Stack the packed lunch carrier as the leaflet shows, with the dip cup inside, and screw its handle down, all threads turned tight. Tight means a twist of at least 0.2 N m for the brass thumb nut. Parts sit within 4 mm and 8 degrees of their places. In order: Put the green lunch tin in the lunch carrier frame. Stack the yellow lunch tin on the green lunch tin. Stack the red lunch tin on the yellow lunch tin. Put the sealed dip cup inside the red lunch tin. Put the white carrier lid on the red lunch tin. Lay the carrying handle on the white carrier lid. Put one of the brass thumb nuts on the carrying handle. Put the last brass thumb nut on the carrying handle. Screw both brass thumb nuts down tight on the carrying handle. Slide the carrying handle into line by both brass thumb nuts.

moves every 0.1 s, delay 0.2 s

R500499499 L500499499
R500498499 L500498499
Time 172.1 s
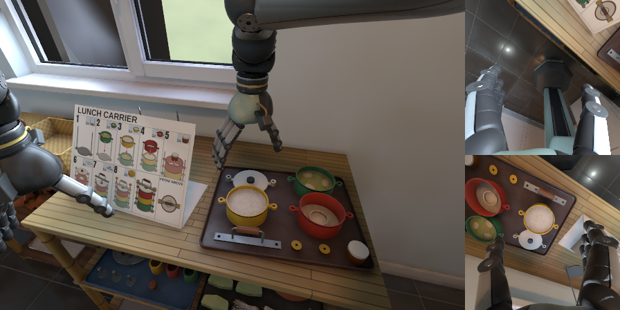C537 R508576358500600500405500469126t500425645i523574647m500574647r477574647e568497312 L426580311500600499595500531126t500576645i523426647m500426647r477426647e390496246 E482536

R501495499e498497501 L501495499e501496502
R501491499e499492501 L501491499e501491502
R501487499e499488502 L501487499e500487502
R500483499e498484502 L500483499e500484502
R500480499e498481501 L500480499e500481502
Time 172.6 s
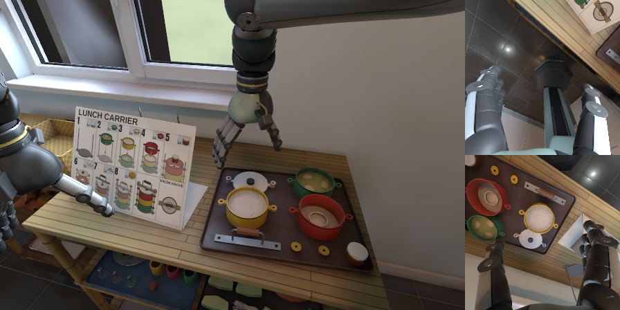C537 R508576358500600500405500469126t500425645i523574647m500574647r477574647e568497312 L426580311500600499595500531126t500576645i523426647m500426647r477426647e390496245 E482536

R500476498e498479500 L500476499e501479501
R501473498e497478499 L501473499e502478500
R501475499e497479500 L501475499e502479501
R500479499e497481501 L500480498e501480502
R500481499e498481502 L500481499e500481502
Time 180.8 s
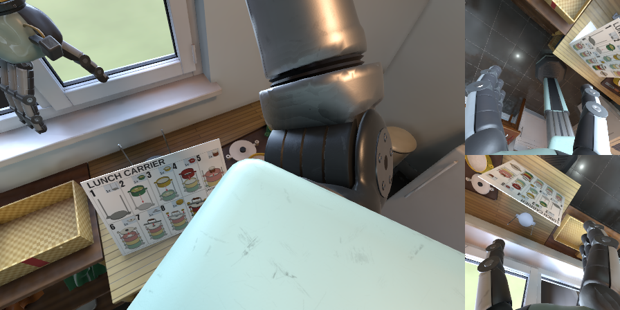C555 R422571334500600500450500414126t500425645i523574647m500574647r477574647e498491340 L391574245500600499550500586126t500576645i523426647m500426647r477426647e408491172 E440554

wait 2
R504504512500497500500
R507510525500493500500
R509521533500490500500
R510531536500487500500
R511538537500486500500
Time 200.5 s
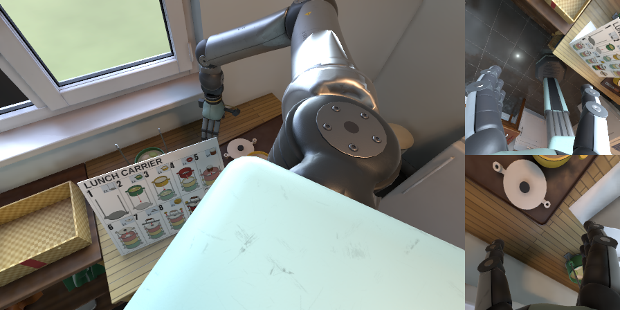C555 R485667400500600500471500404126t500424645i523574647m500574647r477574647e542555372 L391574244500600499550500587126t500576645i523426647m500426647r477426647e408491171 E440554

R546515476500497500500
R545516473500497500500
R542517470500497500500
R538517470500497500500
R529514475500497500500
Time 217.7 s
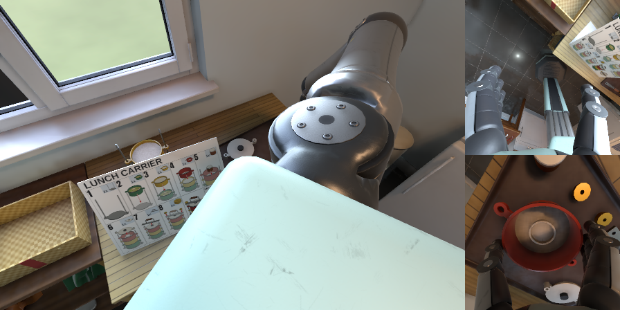C555 R568694407501600499481499402126t500424645i523574646m500574647r477574647e570560360 L390574244500600499550501587126t500576645i523426647m500426647r477426647e407491171 E440554

Rt500502500i500497500m500498500r500498500
R500499500500499500500t500505500i500494500m500495500r500495500
Rt500505500i500494500r500495500
Rt500505500i500494500m500496500r500496500
Rt500504500i500494500m500496500r500496500
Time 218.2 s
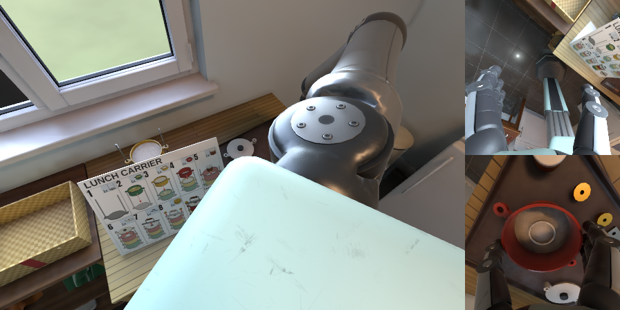C555 R568694407501600500481500402126t500426645i523572646m500572647r477573647e569560361 L390574244500600499550500587126t500576645i523426647m500426647r477426647e407491171 E440554

Rt500504500i500494500m500495500r500496500
Rt500498500i500495500m500501500r500496500
Ri500500501r500496499
Rr500496499
Ri500501500r500496500
Rt500509502i500495501m500496501r500498501
Rt500523504i500488501m500489502r500491502
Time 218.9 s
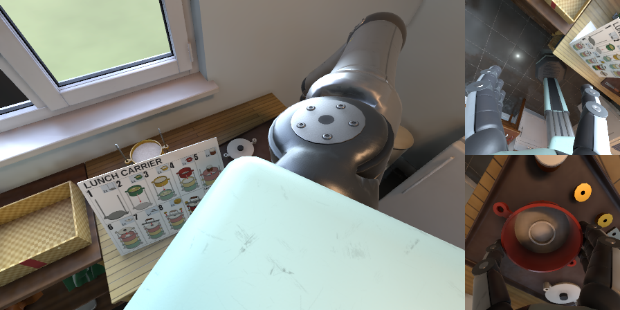C555 R568694407501600500482500402124t500428645i523564647m500569647r477562646e569560361 L390574244500600499550500587126t500576645i523426647m500426647r477426647e407491171 E440554

R500497498t500534504i500482502m500483504r500484503
R498485498500501500500t500535503i500480502m500482503r500481502e509491496
R494470499t500535502i500479502m500482503r500480502
R483462501t500534502
R468460503m500481503
R459463504500501500500
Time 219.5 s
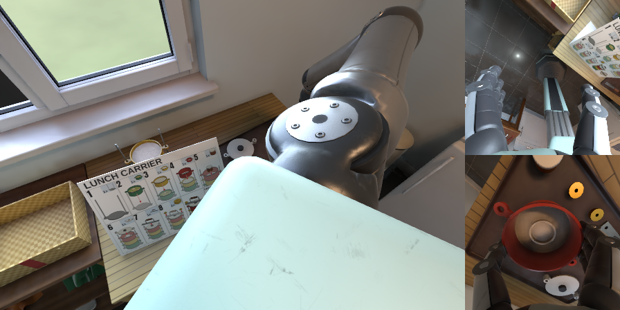C555 R567688406501600499481500402116t500433646i523563647m500567647r477562647e574556358 L390574244500600499550501587126t500576645i523426647m500426647r477426647e407491170 E440554

R455468504
R452472503500501500500
R452474501
R451475499500501501500
R450477498
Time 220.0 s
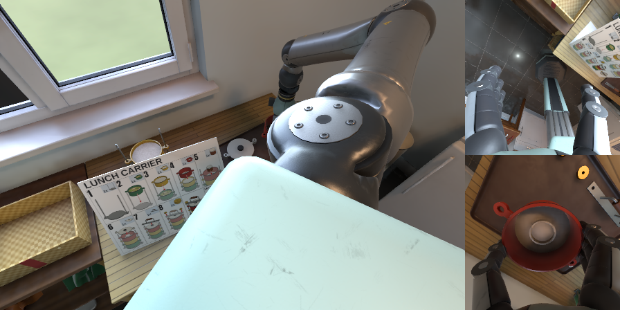C555 R546670409501600500480500402116t500433645i523563647m500567647r477562647e576553357 L390574244500600499550501587126t500576645i523426647m500426647r477426647e407491171 E440554

R451478497500501500500
R449479496
R449480496
R448481495500501500500
R448482493
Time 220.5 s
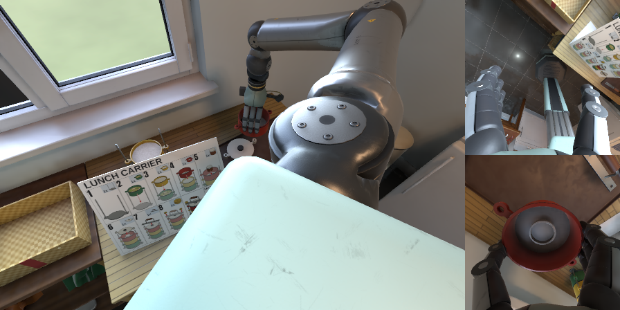C555 R516657408500600500478500402116t500433645i523563647m500567647r477562647e567555362 L391574244500600499550500587126t500576645i523426647m500426647r477426647e407491171 E440554

R449482492e465502515
R449482492500501500500e463499514
R449483491
R449484489
R448486488e456493509
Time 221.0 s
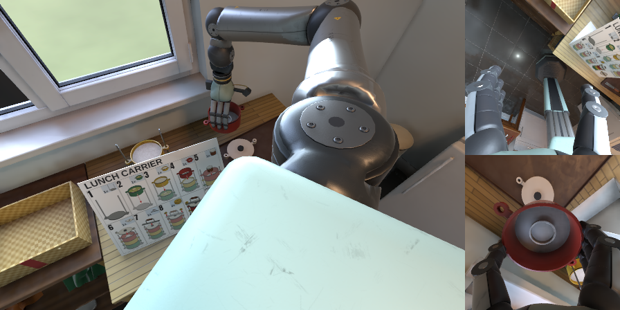C555 R488648405500600500476500403116t500433645i523563647m500567647r477562647e550556369 L391575244500600499550501587126t500576645i523426647m500426647r477426647e407490171 E440554

R448486487500501500500e454486507
R448485487e453482504
R449487485500501501500e452481500
R450488484e452480497
R450489483e449478493
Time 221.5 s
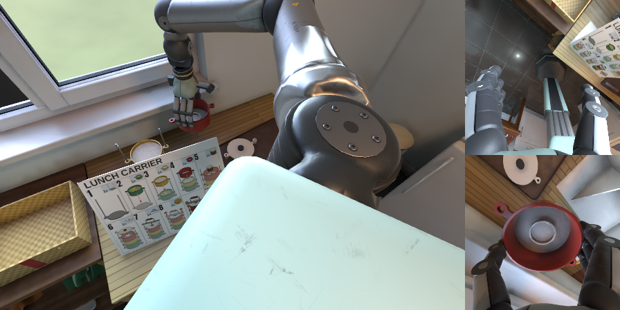C555 R459640399501600500475500403116t500433645i523563647m500567647r477562647e527551373 L391574244500600499550501587126t500576645i523426647m500426647r477426647e408490171 E440554

R449490482500501500500e446482489
R450492481e449491487
R451494480
R452498478
R456503479501501501500
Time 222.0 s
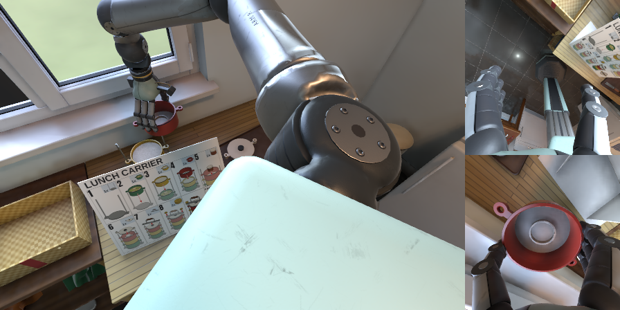C555 R432636390501600499474500404116t500433645i523563647m500567647r477562647e501542369 L391574244500600499550500587126t500576645i523426647m500426647r477426647e408491171 E440554

R469509483
R481511488
R493508494
hold
hold
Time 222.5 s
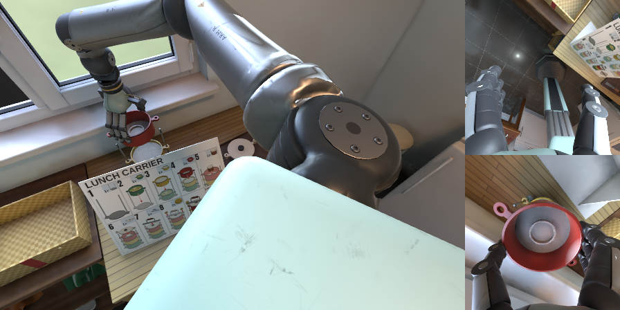C555 R414640381500600500473500404116t500433645i523563647m500567647r477562647e483545362 L391574244500600499550500587126t500576645i523426647m500426647r477426647e409491171 E440554

hold
hold
hold
hold
hold
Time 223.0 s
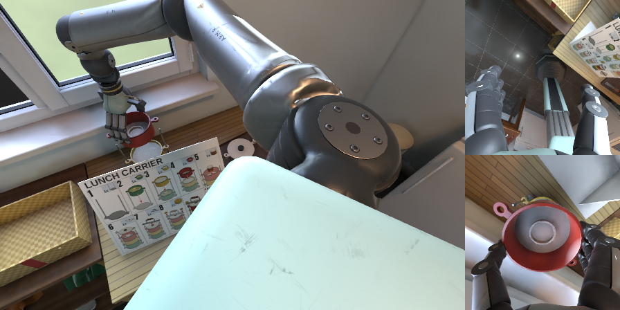C555 R414641381500600500473500404116t500433645i523563647m500567647r477562647e482546361 L391574244500600499550500587126t500576645i523426647m500426647r477426647e408491171 E440554

hold
hold
hold
R502498499
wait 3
R501508499
R501517499499500500500
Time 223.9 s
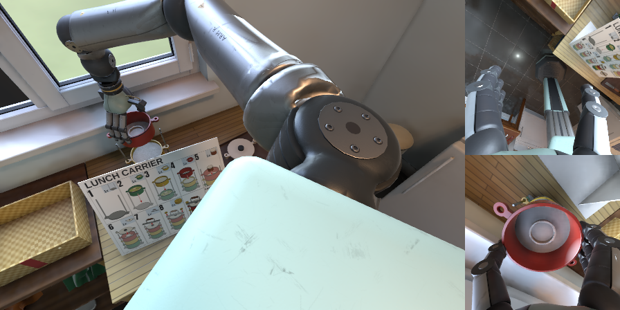C555 R414641382500600500473500404116t500433645i523563647m500567647r477562647e482546362 L391574244500600499550500587126t500576645i523426647m500426647r477426647e408491171 E440554

R501521499
R501520499t500532502i500478502r500479502
R501515499
R501510499
R502507499
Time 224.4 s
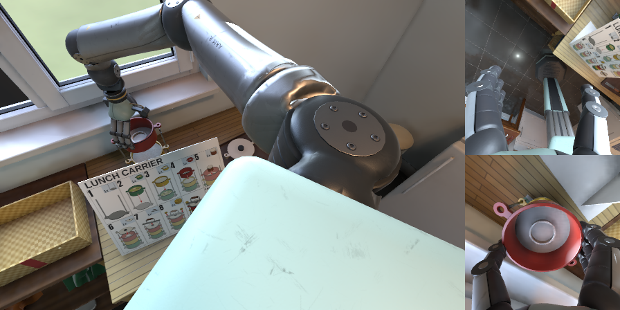C555 R414650382500600499473499404116t500433645i523563647m500566647r477562647e481551361 L391574244500600499550500587126t500576645i523426647m500426647r477426647e408491171 E440554

R502506498
hold
R501500499
hold
hold
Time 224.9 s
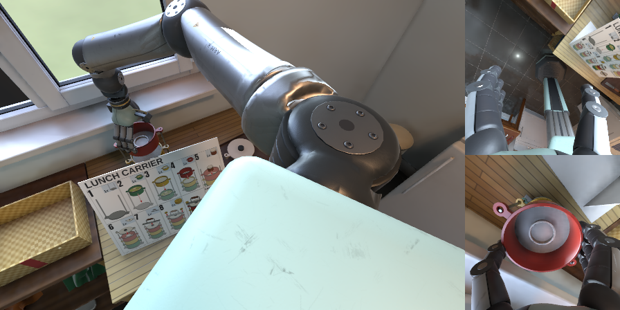C555 R414654382500600499473499404116t500433645i523562647m500566647r477561647e480554361 L391574244500600499550500587126t500576645i523426647m500426647r477426647e408491171 E440554

R501509499
R502520499
R502524498
R502522499
R502517499
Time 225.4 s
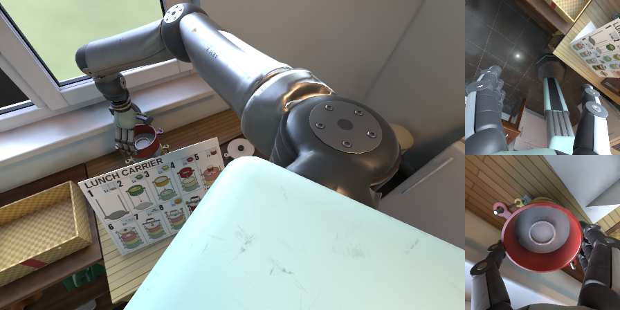C555 R414659382500600499473499404116t500433645i523562647m500566647r477561647e479557360 L391574244500600499550500587126t500576645i523426647m500426647r477426647e408491171 E440554

R502510499501499500500
R502504498
R502500498
R502499498500500500500
hold
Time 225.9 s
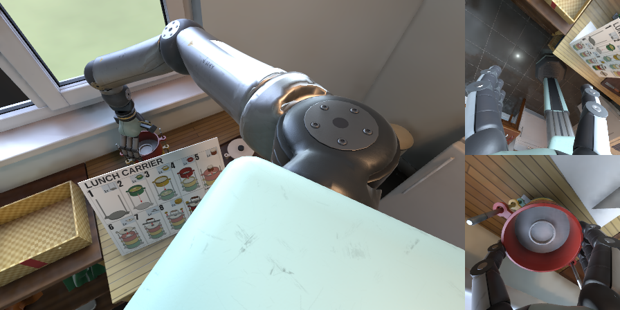C555 R414667382500600499473499404116t500433645i523562647m500566647r477561647e477562358 L391574244500600499550500587126t500576645i523426647m500426647r477426647e408491171 E440554

Rt500529503i500485502m500483503r500486502
Rt500524504i500491502m500486503r500491502
Rt500507503i500504500m500495502r500507500
Rt500500503i500529491m500503501r500522495
Rt500495501i500532488m500506500r500536485
Ri500527487m500505499r500526488
Ri500513491m500503499r500514491
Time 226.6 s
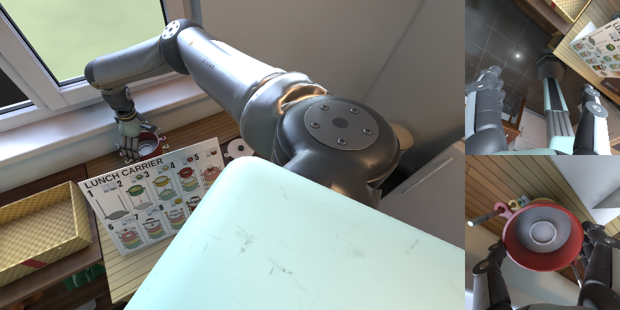C555 R414667382500600499473499404119t500432646i523571646m500569647r477570647e477562358 L391574244500600499550500587126t500576645i523426647m500426647r477426647e408491171 E440554

Rt500498500i500510492r500510492
Rt500496499
R501497499t500500499m500498500
R501487499t500505499m500494500
R502475500t500509500m500491500e502484502
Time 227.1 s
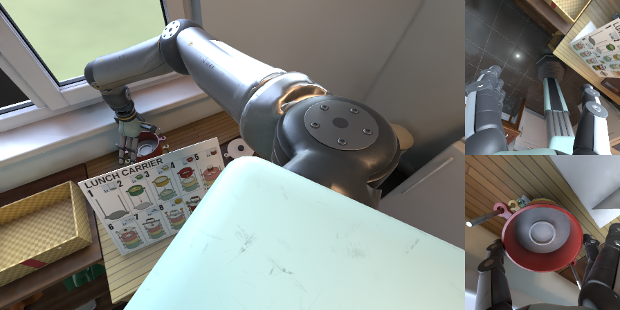C555 R414667382500600499473499404126t500425645i523602630m500573646r477602630e477562359 L391574244500600499550500587126t500576645i523426647m500426647r477426647e408491171 E440554

R509472505t500510500m500490500e508481506
R520477511500501500500t500510500m500490500
R533485517t500508500m500490500
R542491523500502500500t500506500m500489500
R548497524t500506499m500489500
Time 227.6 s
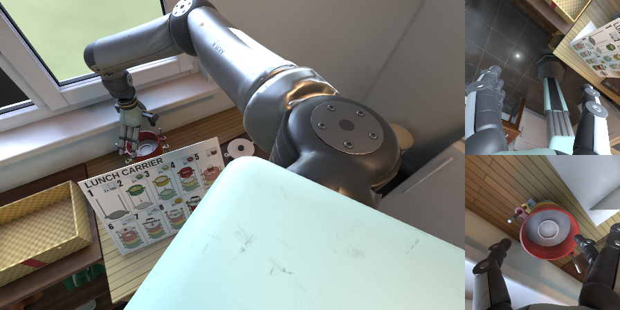C555 R418657384500600500473500404107t500436646i523603629m500561647r477603629e483554363 L391574244501600499550500587126t500576645i523426647m500426647r477426647e409491171 E440554

R549500522499502500500t500506499m500488500
R549501519t500507499m500489500
R549502518500501499500t500508500m500495500
R550503516501502499500t500509500m500495500e536498507
R550504514t500509500e536498504
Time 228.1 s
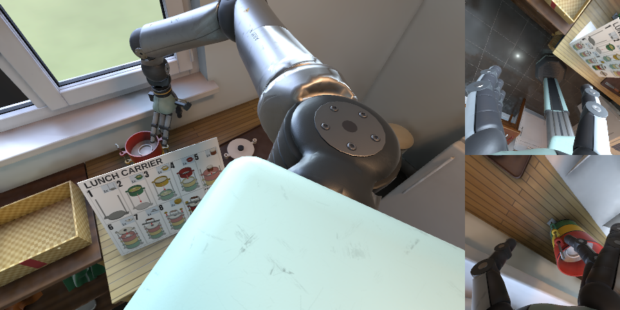C555 R445656398500600499470499405079t500446645i523603629m500543647r477603629e505552371 L391574244500600499550500587126t500576645i523426647m500426647r477426647e408491171 E440554

R551505513500501500500t500502500m500499500
R551506512500502500500t500505500i500498502m500487498r500498502
R551506511500502500500t500498500i500499500m500499500r500499500
R551507509t500502500
R552507507500502499500i500501499m500504501r500500499
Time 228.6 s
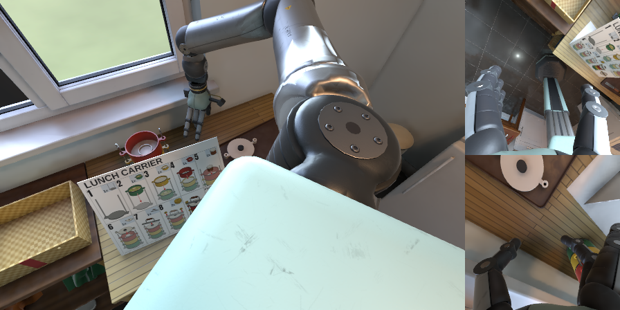C555 R472659406500600500467499406063t500454645i523602630m500535646r477602629e528552373 L391574244500600499550500587126t500576645i523426647m500426647r477426647e408491171 E440554

R552507506t500505500i500504496m500503500r500504496
R552507504500502500500t500504500i500504496r500504496
R552508503i500504496
R552508502500501500500
R552508501500502499500i500504496
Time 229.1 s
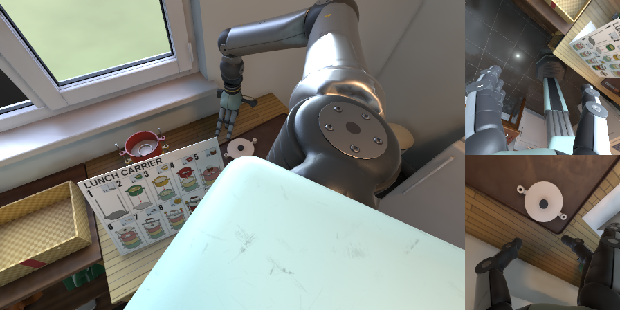C555 R498663410500600499464499407065t500457645i523600632m500539647r477599632e549555370 L391574244500600499550500587126t500576645i523426647m500426647r477426647e408491171 E440554

R551508500
R552509498500502500500r500504496
R552510496
R551509495501501500500
R553509493501502500500
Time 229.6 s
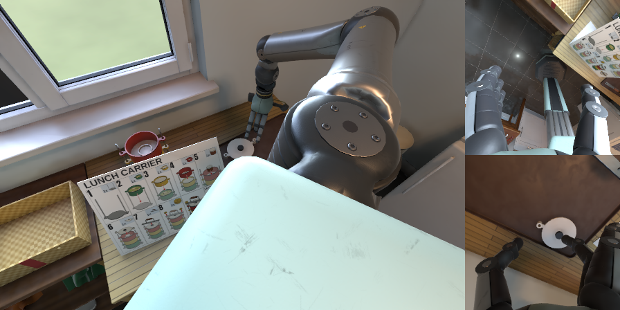C555 R529669411500600499461499408064t500458645i523600632m500540647r477598633e566558363 L391574244500600499550500587126t500576645i523426647m500426647r477426647e408491171 E440554

R552509492500502500500r500504496
R551510491
R551511490500502499500r500506494
R550510488
R550510487501502500500
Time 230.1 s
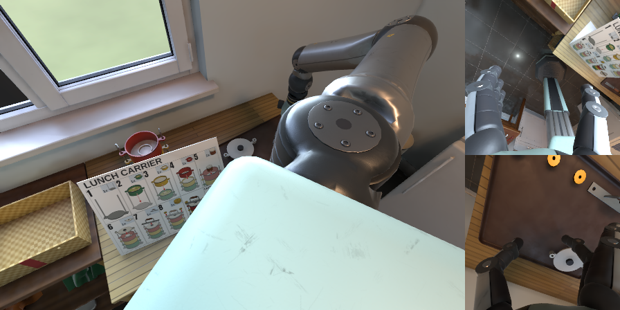C555 R557675408500600499459499409064t500458645i523600632m500540647r477598633e579558354 L390574244500600499550500587126t500576645i523426647m500426647r477426647e407491171 E440554

R550511485r500504496
R549511483500501500500
R546511482500501500500e511504489
R543511483500502500500
R533510485
